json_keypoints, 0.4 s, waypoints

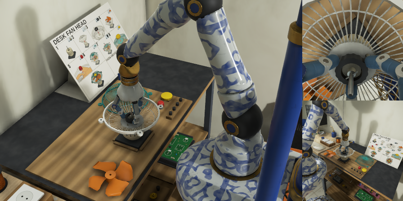R 454 -43 115, 2 1 -100, -93 -37 -2, 43, tips 0 -30 146, 24 15 146, -28 14 146. Base. Camera -107 801 960, 39 -69 -61, -88 -47 -4
{"arm": {"points": [451.8, -43.9, 235.2, 483.8, -31.0, 116.0, 424.8, -54.5, 114.5], "thumb": [0.0, -30.0, 145.7], "index": [23.6, 14.8, 145.6], "middle": [-28.0, 14.2, 146.3]}, "base": [0.0, 0.0, 0.000]}

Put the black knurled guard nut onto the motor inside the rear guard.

{"arm": {"points": [452.1, -43.9, 233.1, 468.2, -7.5, 113.7, 440.5, -78.3, 112.6], "thumb": [0.0, -37.5, 145.8], "index": [31.6, 18.3, 146.5], "middle": [-32.5, 17.9, 146.1]}}
